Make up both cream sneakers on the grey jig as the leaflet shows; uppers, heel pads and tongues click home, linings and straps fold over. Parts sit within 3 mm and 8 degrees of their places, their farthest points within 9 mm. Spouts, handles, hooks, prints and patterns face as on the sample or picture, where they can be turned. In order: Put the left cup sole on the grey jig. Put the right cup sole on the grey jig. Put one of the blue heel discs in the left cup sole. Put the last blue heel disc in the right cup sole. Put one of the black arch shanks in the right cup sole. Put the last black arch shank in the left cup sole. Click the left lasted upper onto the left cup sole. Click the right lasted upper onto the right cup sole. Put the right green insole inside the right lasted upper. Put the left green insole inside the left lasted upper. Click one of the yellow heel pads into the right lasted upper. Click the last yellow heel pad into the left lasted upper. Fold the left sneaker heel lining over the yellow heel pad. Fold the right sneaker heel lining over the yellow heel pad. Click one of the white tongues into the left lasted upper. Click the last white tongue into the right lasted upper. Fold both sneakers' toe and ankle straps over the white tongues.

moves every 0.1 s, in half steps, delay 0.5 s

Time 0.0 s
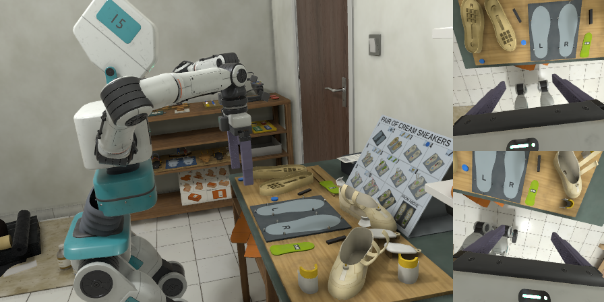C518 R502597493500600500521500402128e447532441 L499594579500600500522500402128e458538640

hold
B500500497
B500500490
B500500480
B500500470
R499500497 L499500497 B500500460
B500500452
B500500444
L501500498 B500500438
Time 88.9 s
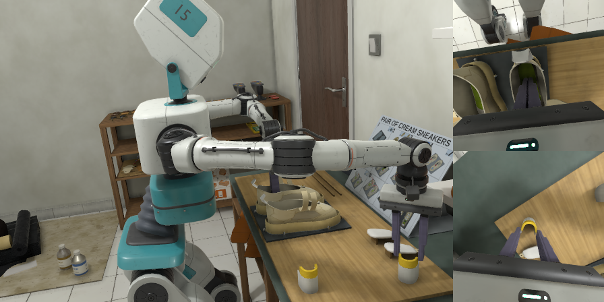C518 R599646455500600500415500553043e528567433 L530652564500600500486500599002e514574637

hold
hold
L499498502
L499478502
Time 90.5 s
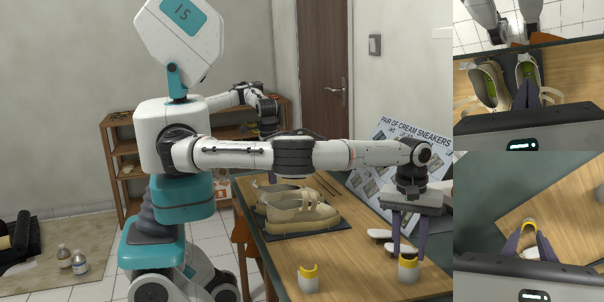C518 R599646455500600500415500553043e528567432 L528634564500600500486500599002e513564638

R439434563500522500500 L479500599
R428434572499526502500e478460482 L494504606
R426434577501526503500e486462493 L512506606502500501500
R425436579501526503500e489464499 L534508602
R426434577501528503500e493462505 L553508596
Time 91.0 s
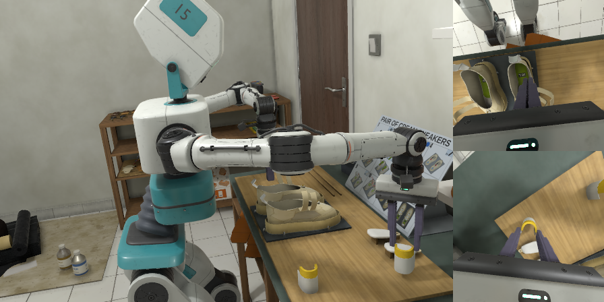C518 R596639458501600500417501556043e527564431 L526633572500600500486500599002e509564643

R426434577501528503500 L556506589
R425434579501526503500 L552504580
R425434579501526503500 L539502560
R425434579502526501500 L527502540
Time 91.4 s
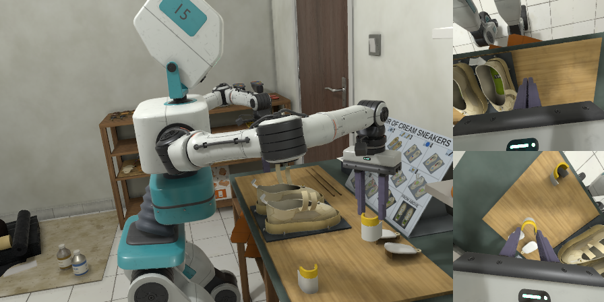C518 R582626473501600500428501569043e522555427 L526633593500600499486501599002e491566660

R424440580500528500500 L514502521
R421452581499528502500e504448549
R419474587501528503500e504450554
R416500588502530501500
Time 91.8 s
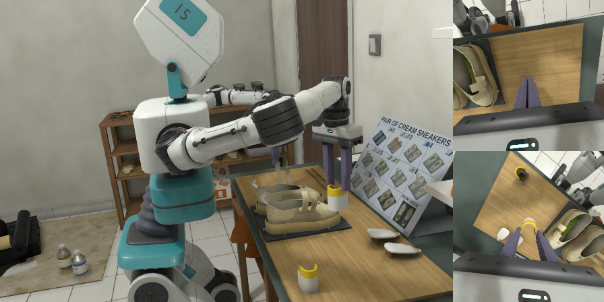C518 R564609492501600500446501584043e521547429 L538635614500600499486500599002e483568665

R421532581502528501500
R434560570501524503500
R457574546501516503500
R479578525504508502500
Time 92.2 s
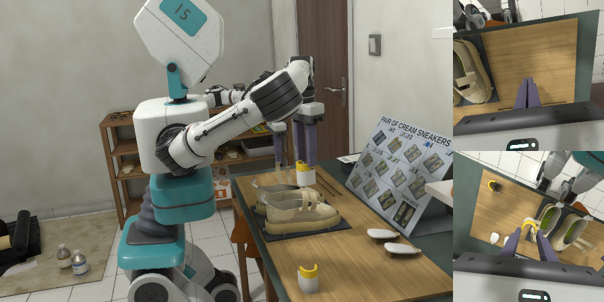C518 R546597510501600499465501594043e522537438 L541635618500600500486500599002e482568665

R492566512
R498550504
R500528500
hold
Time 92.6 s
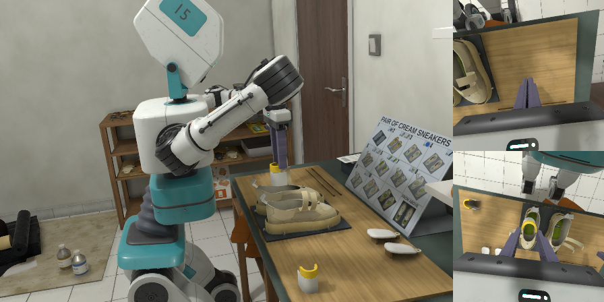C518 R530606526500600498483502599043e525530451 L541635618500600500486500599002e482568665

hold
hold
R503522499
R504546500498500499500e510512512
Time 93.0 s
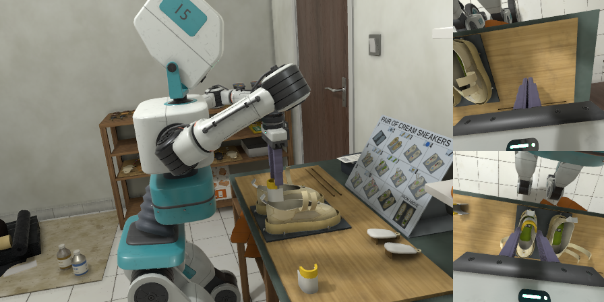C518 R529619528500600500486500599043e529535455 L541635618500600500486500599002e482568665

R504554500e511514514
R502552501
R500550500
R500544500
R500526500
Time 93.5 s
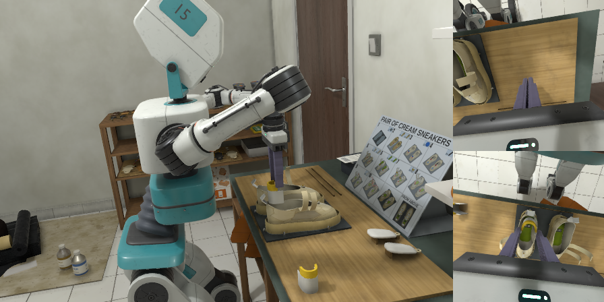C518 R529620528500600500486500599043e530537455 L541635618500600500486500599002e482568665

R500510500500500500510
R500502500500500500505
hold
hold
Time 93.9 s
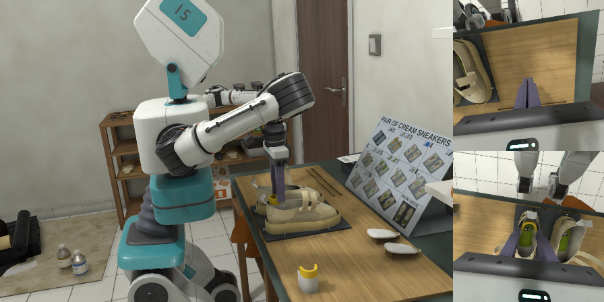C518 R529633528500600499486501599043e533541458 L541635618500600500486500599002e482569665

R500498500
R496490498
R494484499
R494486499
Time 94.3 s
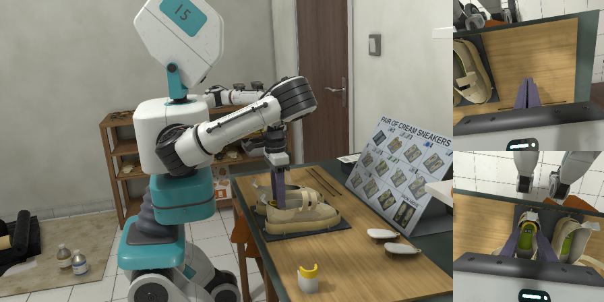C518 R529637528500600499486501599043e534542459 L541635618500600500486500599002e482569665

R494490499500502500478
hold
R497498501
R498502499
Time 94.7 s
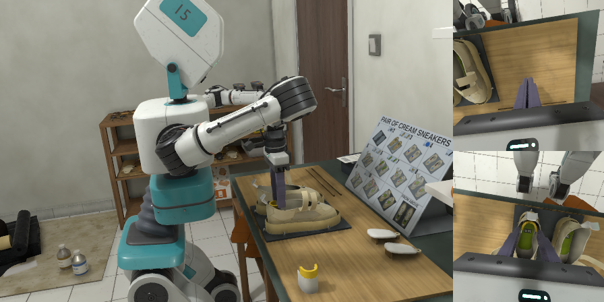C518 R529636528500600499486501599048e534542458 L541635618500600500486500599002e482569665

R498504499
R500506500
R500508500
R500512500
